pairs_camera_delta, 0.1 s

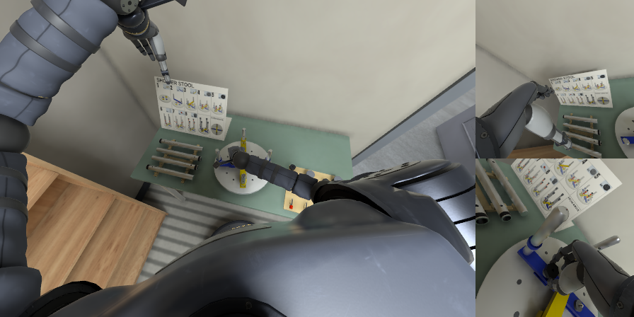R -24 12 840, 0 47 88, -25 -86 45, 15, tips 9 25 125, 21 65 126, 7 44 70, -10 41 63, -22 40 57. L -211 -263 457, 0 47 88, 34 83 -44, 96, tips 15 12 123, 21 -106 124, 4 -106 125, -13 -107 122, -28 -104 102. Base. Head -20 62. Camera 819, 0 -47 -88

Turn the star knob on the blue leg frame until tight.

R: position x=-1 y=+0 z=-1 rotation rx=+0.0 ry=+0.0 rz=+0.0 grip=-15 thumb thumb_x=+13 thumb_y=+20 thumb_z=-6 index index_x=-2 index_y=-18 index_z=-6 middle middle_x=+0 middle_y=+0 middle_z=-1 ring ring_x=+0 ring_y=+0 ring_z=+0 little little_x=+0 little_y=+0 little_z=+0 | L: position x=+0 y=+0 z=+0 | base forward=+0 left=+0 turn_left=+0.0 | head pan=+0.1 tilt=+0.0
